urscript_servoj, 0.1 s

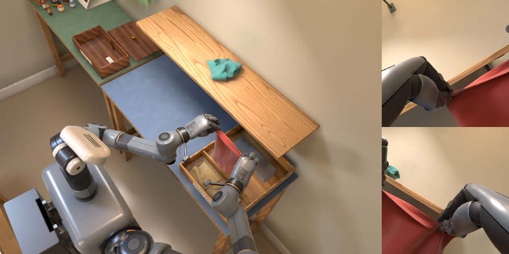R joints 90 78 -116 118 -48 -49 151, 611 -102 1180, 74 35 -58, 56 16 81, 0, tips 13 39 124, 24 47 124, 6 52 125, -13 47 121. L joints 20 35 -43 120 -41 -57 78, 595 71 1177, 81 -10 -58, -59 -3 -81, 0, tips 14 -42 123, 24 -49 125, 6 -51 126, -13 -48 121. Torso joints 759. Base. Camera 42 -456 2259, 36 44 -82, 82 -57 5
servoj([1.5704, 1.3656, -2.0290, 2.0557, -0.8381, -0.8522, 2.6331]) # right
rq_move(255) # right
set_thumb([0.013, 0.039, 0.124]) # right
set_index([0.024, 0.047, 0.124]) # right
set_middle([0.006, 0.052, 0.125]) # right
set_ring([-0.013, 0.047, 0.121]) # right
servoj([0.3454, 0.6121, -0.7558, 2.1030, -0.7142, -0.9935, 1.3529]) # left
rq_move(255) # left
set_thumb([0.014, -0.042, 0.123]) # left
set_index([0.024, -0.049, 0.125]) # left
set_middle([0.006, -0.051, 0.126]) # left
set_ring([-0.013, -0.048, 0.121]) # left
set_torso([0.759])
set_base([0.000, 0.000, 0.0000])

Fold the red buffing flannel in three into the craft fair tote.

servoj([1.5946, 1.4229, -2.0354, 2.1272, -0.7868, -0.8118, 2.5785]) # right
set_thumb([0.022, 0.073, 0.107]) # right
set_index([0.022, 0.029, 0.115]) # right
set_middle([0.006, 0.042, 0.120]) # right
set_ring([-0.013, 0.048, 0.121]) # right
servoj([0.3425, 0.6152, -0.7588, 2.1737, -0.6492, -1.0603, 1.2819]) # left
set_thumb([0.021, -0.072, 0.107]) # left
set_index([0.022, -0.030, 0.115]) # left
set_middle([0.006, -0.038, 0.119]) # left
set_base([0.000, 0.000, 0.0003])
